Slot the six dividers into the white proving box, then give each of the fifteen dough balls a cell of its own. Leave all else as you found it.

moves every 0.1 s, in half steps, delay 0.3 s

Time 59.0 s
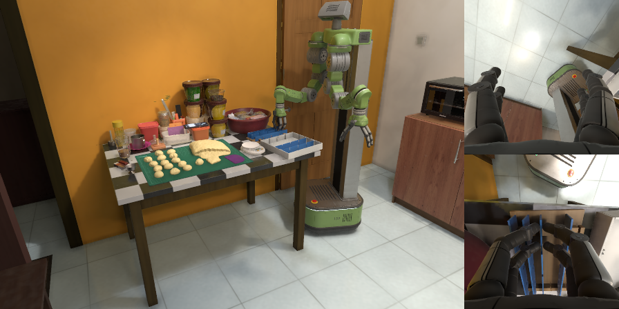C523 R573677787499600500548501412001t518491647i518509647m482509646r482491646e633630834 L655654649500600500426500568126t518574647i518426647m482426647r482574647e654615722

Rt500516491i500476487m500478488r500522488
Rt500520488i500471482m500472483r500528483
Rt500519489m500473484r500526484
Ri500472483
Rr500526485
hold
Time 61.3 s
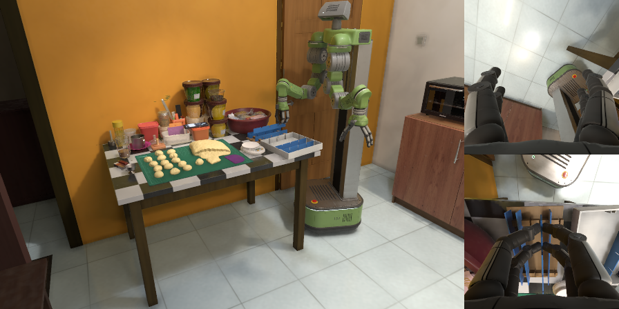C523 R578664779499600500549501413000t518494646i518507646m482507645r482494645e631624831 L655654649500600500426500568126t518574647i518426647m482426647r482574647e654615722

R546504419
R542502428497498499500
R533502443497498499500
R524500460
R514500478
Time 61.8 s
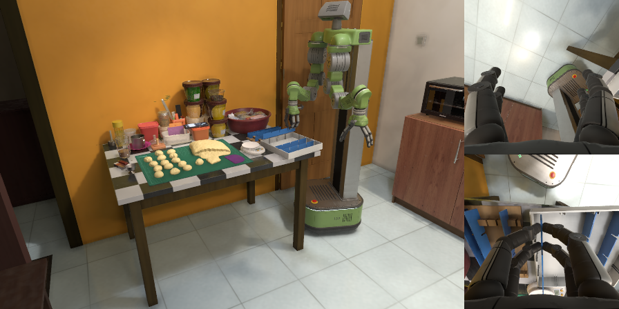C523 R590666756499600501551501414000t518494646i518507646m482507645r482494645e631624819 L655654649500600500426500568126t518574647i518426647m482426647r482574647e654615723

R507498492
hold
hold
hold
R499500503499500498500
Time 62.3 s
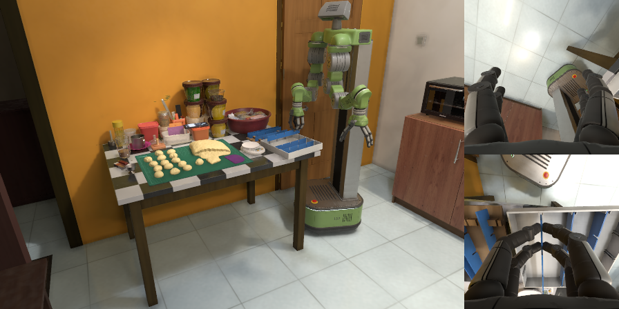C523 R595666747499600500552501414000t518494646i518507646m482507645r482494645e630624813 L655654649500600500426500568126t518574647i518426647m482426647r482574647e654615723

R499500503498498496500
R499500503500498496500
R501500502502500495500
R501500502500500496500
R501504502
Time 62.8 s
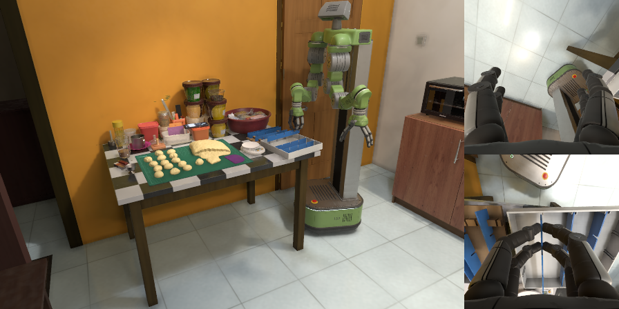C523 R595666748501600499552499415000t518494646i518507646m482507645r482494645e630624813 L655654649500600500426500568126t518574647i518426647m482426647r482574647e654615723

R501508502500500500500
R501508502
R498506501
R497504499
R497504499
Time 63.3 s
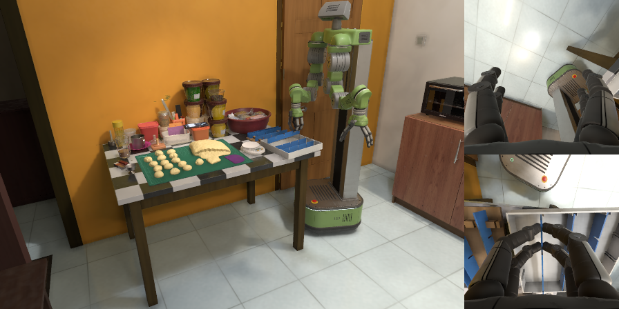C523 R594667748503600500552499415000t518494646i518507646m482507645r482494645e629624813 L655654649500600500426500568126t518574647i518426647m482426647r482574647e654615723

R498506501
R499506503
R499508503499500503500
R501510502497500503500
R501510502497500503500
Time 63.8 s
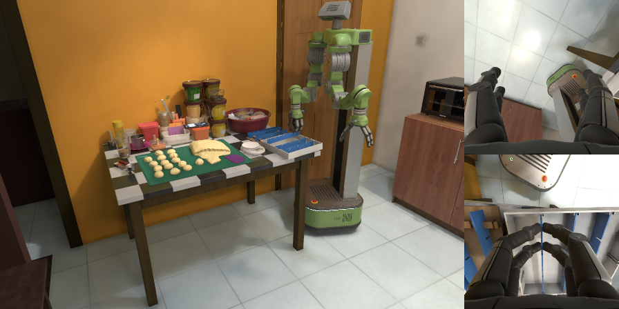C523 R594669747503600500552499415000t518494646i518507646m482507645r482494645e629625812 L655654649500600500426500568126t518574647i518426647m482426647r482574647e654615723

R501510502497500503500
R501510502
R501510502499500503500
R501510502
R501510502
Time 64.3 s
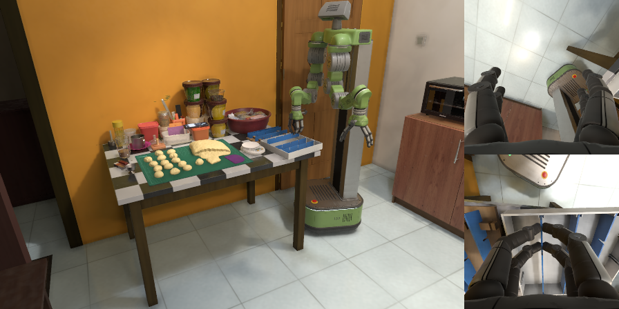C523 R594672748500600498552498415000t518494646i518507646m482507645r482494645e630627814 L655654649500600500426500568126t518574647i518426647m482426647r482574647e655615722

R501510502
R501510502
R501510502
R501510502
R501510502
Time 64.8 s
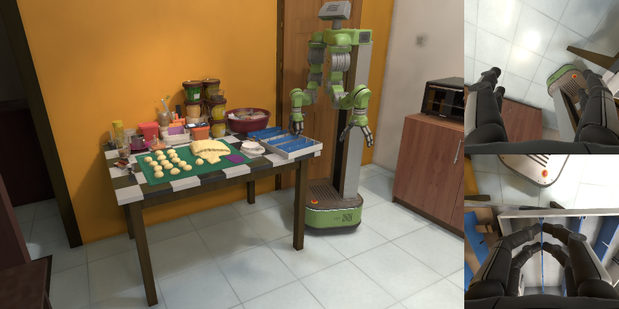C523 R594675748499600498552499415000t518494646i518507646m482507645r482494645e631629815 L655654649500600500426500568126t518574647i518426647m482426647r482574647e654615723

R501508502
R501508502
R501506502
hold
hold
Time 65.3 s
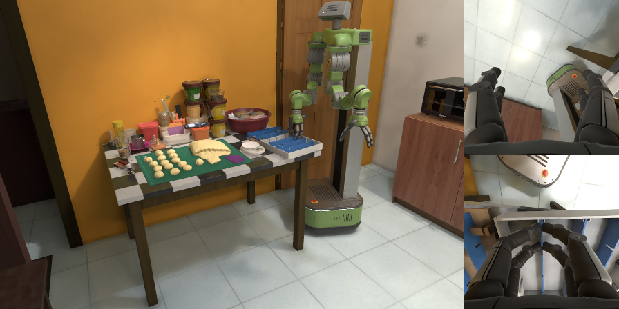C523 R594678748500600498552499415000t518494646i518507646m482507645r482494645e631630815 L655654649500600500426500568126t518574647i518426647m482426647r482574647e654615723

R501502502t500514493i500478488m500480489r500520490
R501500502t500505498i500492497m500493497r500507497
Rt500499500i500501500m500501500r500499500
R501498502t500499500i500501500m500501500r500499500
Rt500498500i500502500m500502500r500499500
R501496502t500498500i500502500m500502500r500498500
R501490502t500494500i500506500m500505500r500494500
R501484502t500491500i500510500m500509500r500490500
R502478504503500501500t500492500i500508500
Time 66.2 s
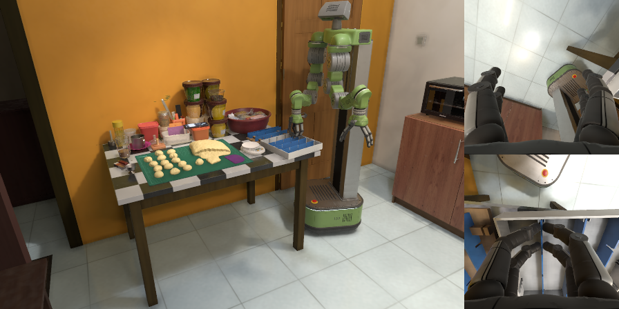C523 R594678748500600498552499415002t518491646i518509647m482509646r482491646e631630815 L655654649500600500426500568126t518574647i518426647m482426647r482574647e655615722

R501472502
R503470501t500498500i500502500
R503474501
hold
R501496502
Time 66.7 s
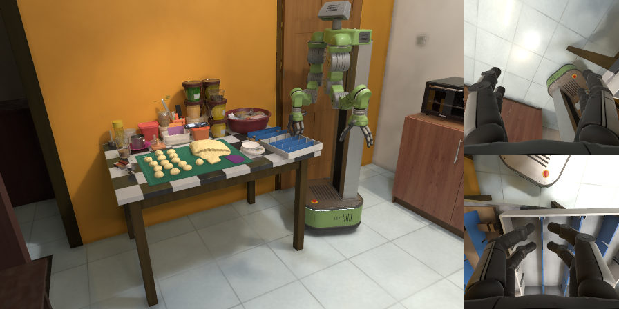C523 R594673748499600499552500415020t518482646i518518647m482517646r482482646e631628814 L655654649500600500426500568126t518574647i518426647m482426647r482574647e654615723

hold
hold
R494498516t500502500i500497500m500499500r500502500
R487498530501502502500t500505500i500495500m500496500r500504500
R486498537i500495500
R485500538500502500500t500504500i500495500r500504500
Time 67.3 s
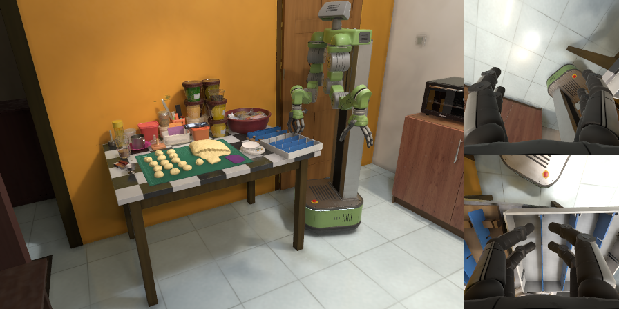C523 R594670748499600499552500415021t518481646i518519647m482518646r482481646e630626814 L655654649500600500426500568126t518574647i518426647m482426647r482574647e654615723

R484498536t500504500i500496500m500496500r500504500
R486498535502502499500r500504500
R486500535i500498500m500496500r500504500
R486500535500502500500t500504498i500493497m500495498r500506498
R486500535t500501500i500499500m500499500r500501500
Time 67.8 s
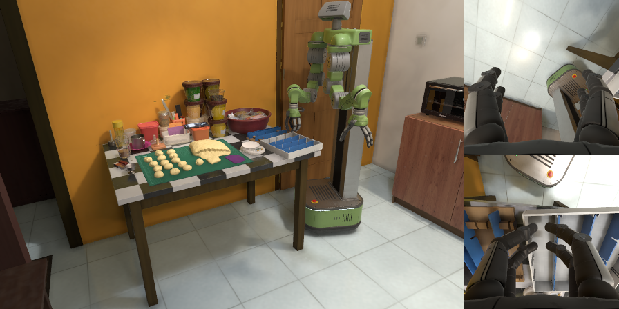C523 R590670756499600499551500414009t518487646i518513647m482514646r482486646e631628819 L655654649500600500426500568126t518574647i518426647m482426647r482574647e654615723

R486498537500502500500t500503499i500495498m500496499r500504499
R486498537t500506497i500490496m500491496r500510496
R486500535501502502500t500499501i500502501m500501501r500499501
R486500535501502502500m500503502
R486500535
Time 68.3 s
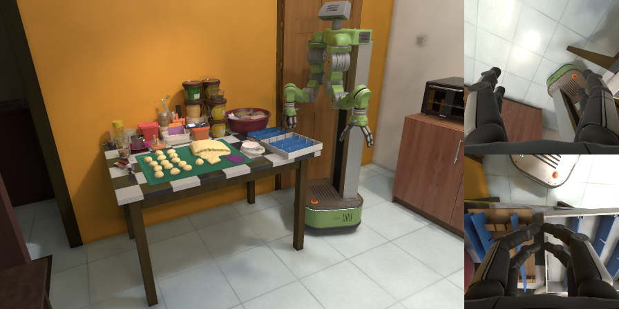C523 R586670765499600499550500413001t518491646i518508646m482510645r482491646e632628825 L655654649500600500426500568126t518574647i518426647m482426647r482574647e654615722

R486498535500502500500
R487498530
R493500519
R499500507
hold
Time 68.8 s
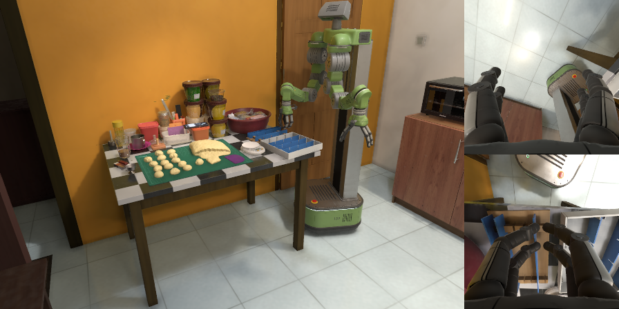C523 R582670775499600499548500412004t518490647i518510646m482510647r482490646e633629829 L655654649500600500426500568126t518574647i518426647m482426647r482574647e655615722

hold
R499506503
R499512503500502500500
R498514501
R498512501
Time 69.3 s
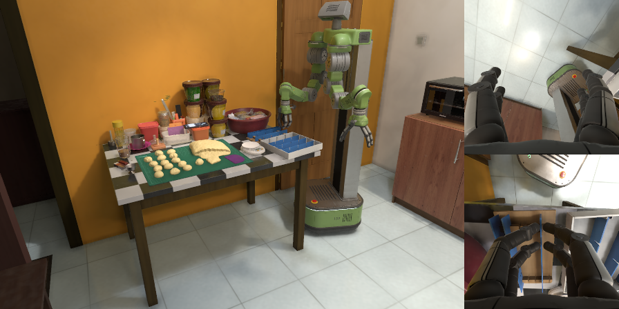C523 R581670777499600500548500412004t518490647i518510647m482510647r482490647e633629830 L655654649500600500426500568126t518574647i518426647m482426647r482574647e654615722

R498514501
R498514501
R498514501
R498512501
R498510501
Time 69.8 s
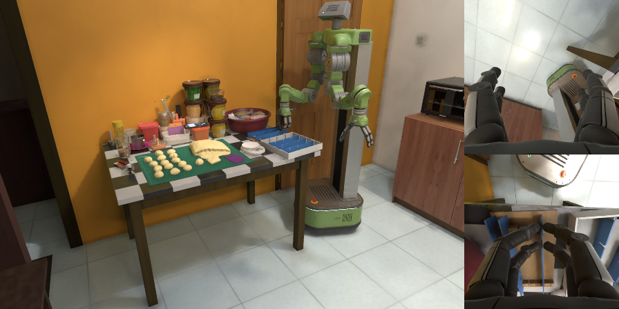C523 R580673777499600500547500412004t518490647i518510647m482510647r482490647e633630830 L655654649500600500426500568126t518574647i518426647m482426647r482574647e654615722

R500506500
hold
hold
hold
Rt500505500i500495500m500495500r500505500
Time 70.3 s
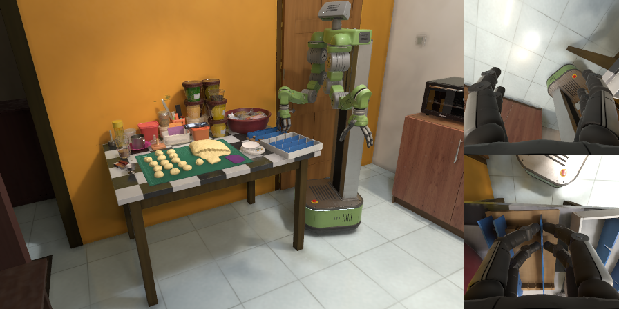C523 R579677776499600500547500412004t518490647i518510647m482510647r482490647e632632830 L655654649500600500426500568126t518574647i518426647m482426647r482574647e655615722

hold
Rt500505500i500495500m500495500r500505500
Rt500504498i500493497m500494497r500506497
Rt500512494i500483491m500483491r500517491
Rt500519489i500473484m500473484r500526484
Rt500520488i500472482m500472483r500527483
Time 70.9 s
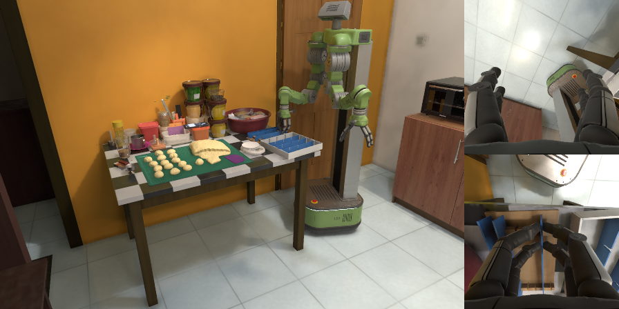C523 R579676776499600500547500412000t518493648i518508648m482508648r482492647e632632830 L655654649500600500426500568126t518574647i518426647m482426647r482574647e655615722

hold
hold
Ri500473483
R501490502
R501476502
R501462502
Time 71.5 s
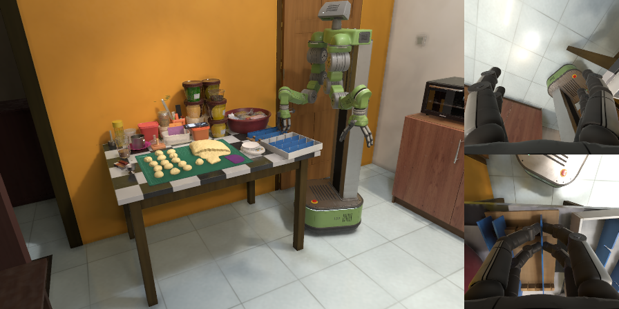C523 R579677776499600500547500412000t518494646i518507646m482507646r482494646e632632830 L655654649500600500426500568126t518574647i518426647m482426647r482574647e655615722

R501454502
R497454495
R492462482
R481474463500498500500
R467490443500494500500
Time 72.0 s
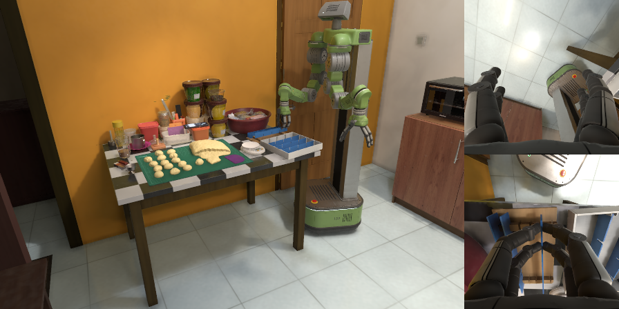C523 R579670776499600500547500412000t518494646i518507646m482507646r482494646e632629829 L655654649500600500426500568126t518574647i518426647m482426647r482574647e655615722

R466500441500484500500
R475502456500472500500
R484500470498464501500
R487498477498462501500
R489498476498460501500
